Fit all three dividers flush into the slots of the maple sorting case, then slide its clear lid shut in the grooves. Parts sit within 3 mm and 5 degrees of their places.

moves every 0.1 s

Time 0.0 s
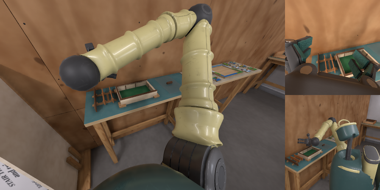C539 R448545357482531593594533507112e552503374

hold
R496503501498498499500e503498498
R491508504495495497500e508495494
R484514507491492494500e509501499
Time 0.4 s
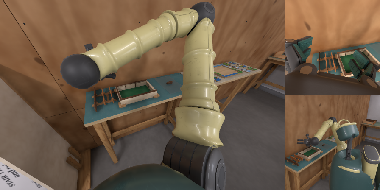C539 R445548358478536591595531510112e553502373

R478520510487489491500
R472528514483487488500
R467533516480485486500
R464535517479484484500
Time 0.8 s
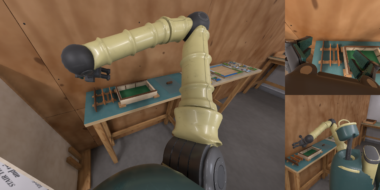C539 R432560364472563573596516523112e553509378

R463535517479484483500
R468531515482487484500
R475525512486490487500
R482517507490493491500
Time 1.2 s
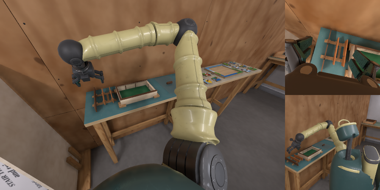C539 R419572370478583551593502537112e545514382

R489510504494496495500
R494505503497498497500
R497503501498499499500
R499501500499499500500
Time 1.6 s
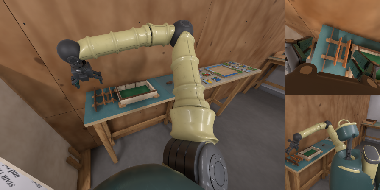C539 R417575371480587546592500540112e541515383

R500500500
hold
hold
R497506501499500499460
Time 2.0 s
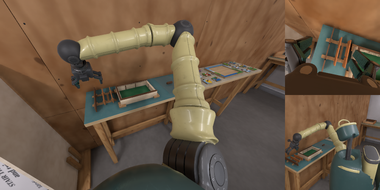C539 R417575371480587546592500540112e542515383

R494513503498500499460e493508505
R492521504497500499460
R493528504496500499460
R496527502498500500460
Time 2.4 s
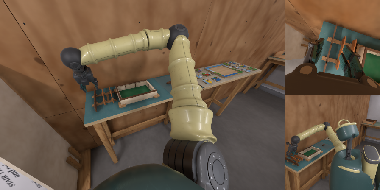C539 R414585373482589541592500540055e538519386

R498524501499500500474
R499517500
R500511499
R500506499
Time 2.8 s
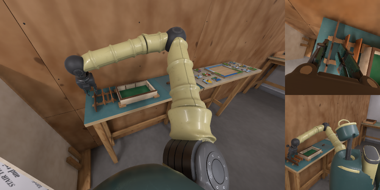C539 R414592373482589541592500540032e537522387

R500503499
hold
hold
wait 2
R500505500
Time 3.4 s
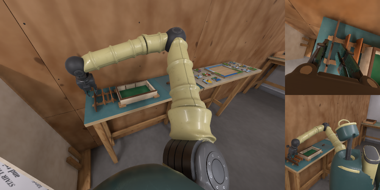C539 R414592373482589541592501540032e536522387

R500512500
R500516500500501500500
R500517500
R500516499
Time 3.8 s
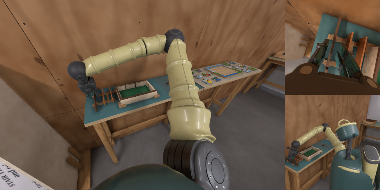C539 R414597373482589541592501539032e535524388

R500512499
R500508500e499507503
R500504500
R500502500
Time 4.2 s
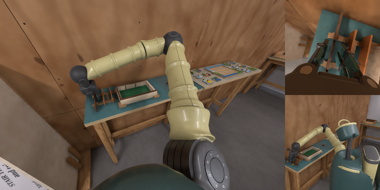C539 R414602373482589541592501539032e534526389

hold
R499500499500500500468
hold
hold
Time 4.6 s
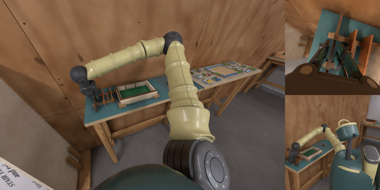C539 R413603373482589541592501539013e534526389

hold
hold
hold
R500498499
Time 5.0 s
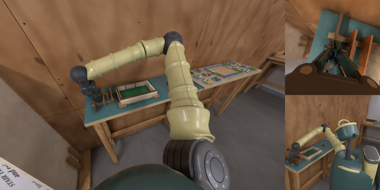C539 R413603373482589541592501539005e534526389

R500495499
R500490500
R500484500
R500479500
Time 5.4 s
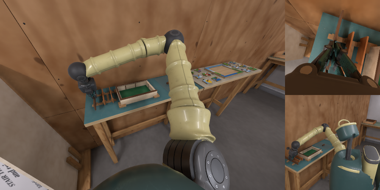C539 R414597373482589541592501539005e535525389

R501474500
R503474501
R505478502
R505484502
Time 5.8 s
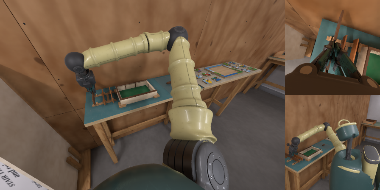C539 R415588374482589541592501539005e539521387

R504491501
R502495500
R501498500
hold
hold
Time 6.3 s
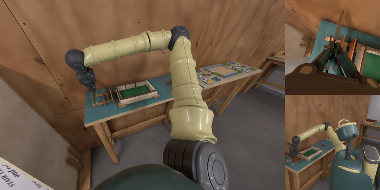C539 R416586374482589541592501539005e540520386

hold
R506499502500504500500
R513497505501510500500
R521496508501516500500
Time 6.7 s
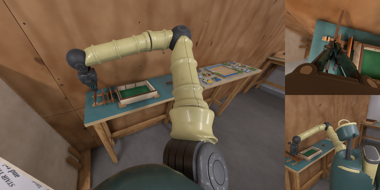C539 R420585376486589543595501530005e542520386

R526495510500520499500e510499499
R533493512500526499500e512499498
R538492515501530499500
R541492516501532499500
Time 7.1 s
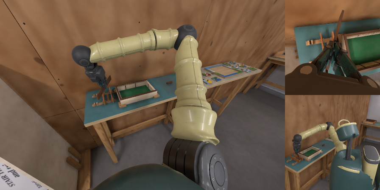C539 R433583381501589545600501496005e548519385

R541493516500532499500
R542495516500532498500
R544497516500532498500e520489490
R547499517500532498500e522479483
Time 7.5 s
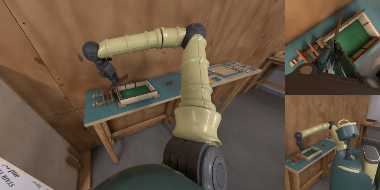C539 R454581389525589538584500446005e557518382

R549500517501532498500e525485485
R549502518501532498500e526490487
R547505519500530499500e526498490
R538506514500524499500
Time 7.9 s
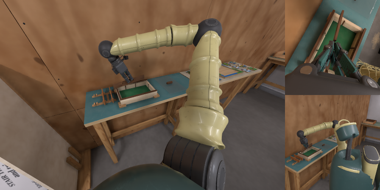C539 R475583397539589523552499414005e569514377

R527509509500517499500
R515510506500510499500
R506509503500505499500
R502507500
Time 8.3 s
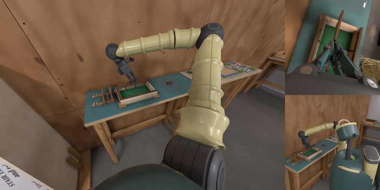C539 R480587399543589517540498408005e573518377

R500504499
R500502499
hold
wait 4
R499499499
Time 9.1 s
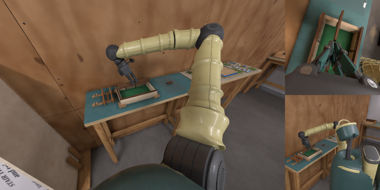C539 R480588399543589517540498408005e573518377

hold
hold
hold
R498501499501501500500
R497503499
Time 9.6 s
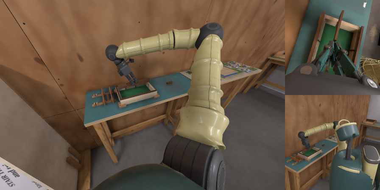C539 R480588399543589517539499408005e573518377

R498504499501501500500
R499505499
R500507499501500500500
R499507499501500499500
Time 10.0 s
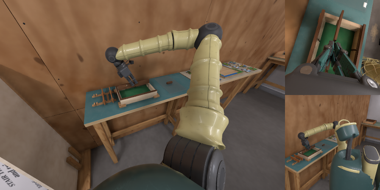C539 R480591399543588518539500408005e572518378

R499506499
R499505499500500499500e494493498
R499504499e494488496
R498504499500500500500e494489496
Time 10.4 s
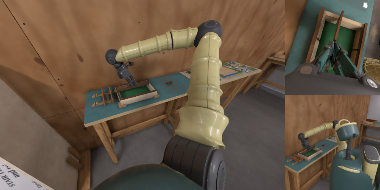C539 R479593399544588518539500408005e570516377

R498503499500500501500
R499502499499500503500
R500503499
R500504499499500503500
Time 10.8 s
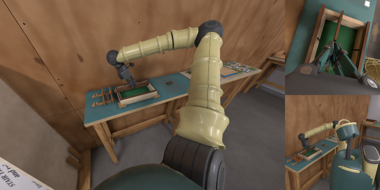C539 R479595399542589517539500408005e571515377

R500502499
R499501499
hold
hold
hold
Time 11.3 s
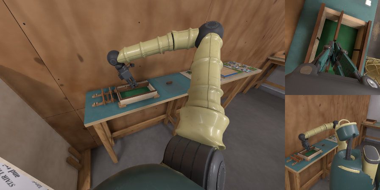C539 R479596399541590517539500408005e572516377

R499503499
R499507499
R499510499
R499511499
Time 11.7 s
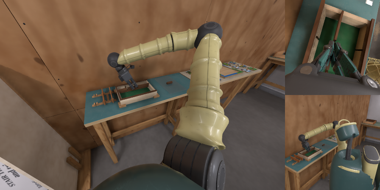C539 R479599399541589518539500408005e571517377

R499510499
R499508499
R499505499
R499503499
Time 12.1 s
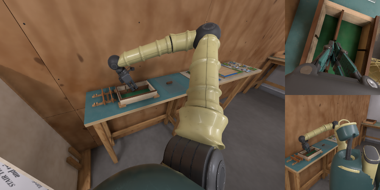C539 R479602399541589518539500408005e570518378

hold
hold
R500501499499500501514
R500501499499500501512
hold
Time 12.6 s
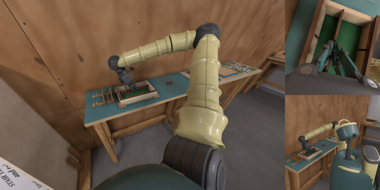C539 R479603399542589518539500408018e570518378

hold
R499499500
hold
hold
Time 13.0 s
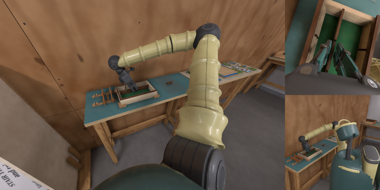C539 R479603399541590517539500408018e570518378

hold
R500491499500500500514
R500480499
R499469499
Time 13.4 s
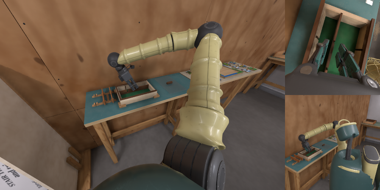C539 R479597399541590517539500408032e571517377

R495463498500497500500e502489493
R484462493500487500500e495486493
R472467487501477500500e487482493
R465480483501470499500e483485496
